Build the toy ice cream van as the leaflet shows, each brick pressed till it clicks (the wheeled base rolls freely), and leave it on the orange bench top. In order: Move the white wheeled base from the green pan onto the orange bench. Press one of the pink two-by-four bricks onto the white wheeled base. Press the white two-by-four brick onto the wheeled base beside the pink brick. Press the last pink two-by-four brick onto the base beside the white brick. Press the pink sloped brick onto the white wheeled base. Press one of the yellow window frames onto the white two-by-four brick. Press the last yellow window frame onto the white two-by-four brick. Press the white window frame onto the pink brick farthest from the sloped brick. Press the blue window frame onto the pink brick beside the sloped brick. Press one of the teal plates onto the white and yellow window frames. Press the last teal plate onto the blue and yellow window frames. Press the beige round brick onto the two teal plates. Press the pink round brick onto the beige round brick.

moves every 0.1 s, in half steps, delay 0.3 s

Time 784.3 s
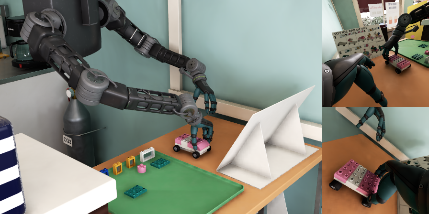C520 R532683643501600499567500574057t514510624i524582625m506582625r490543556e436606599 L534667699475589462440516578096t515512623i521394624m504394625r487393622e474615803

R490532506
R488532506502500504500
R488530506
R488522506498500500500e498500498
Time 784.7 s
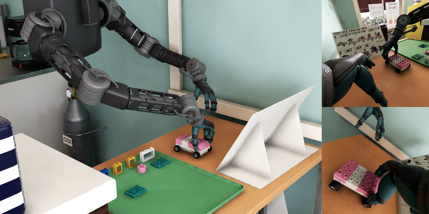C520 R532683642499600501567500574057t514509624i524581625m506582624r490543556e437606600 L535667699476589462440516578096t515512623i521394624m504394625r487393622e474615803

R486512507494500498500
R488506506496500498500
R492502502t503534493i499485498m500486497
Rt501511499i500495499m500495499
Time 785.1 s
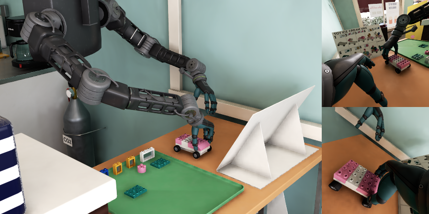C520 R532683643500600500567500575057t515510624i524581625m506582625r490543556e437605599 L534667699475589462440516578096t515512623i521394624m504394625r487393622e474615803

Rt500499500i500501500m500501500
Rt500496500i500502500m500502500
Rt500495500i500504500m500504500
Rt500489499i500511500m500511500r500498504
